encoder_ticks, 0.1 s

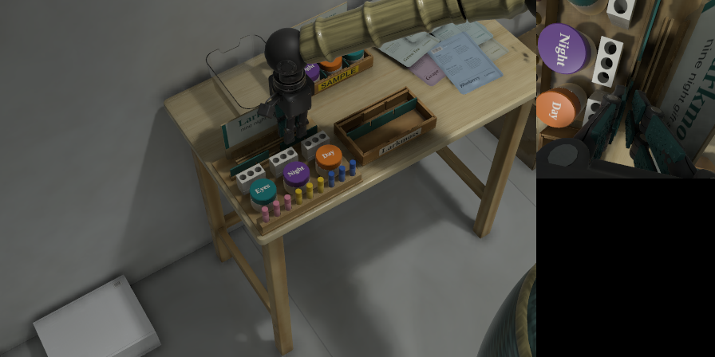R joints 113 2 59 80 -60 -67 -34, 771 187 70, 0 0 -100, 99 17 0, 12. Torso joints 442. Camera -190 521 1324, 56 -16 -81, -35 -93 -6
3333,2071,2716,2963,1368,1290,1657,12,442

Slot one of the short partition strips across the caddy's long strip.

3326,2068,2708,2965,1364,1303,1660,12,442
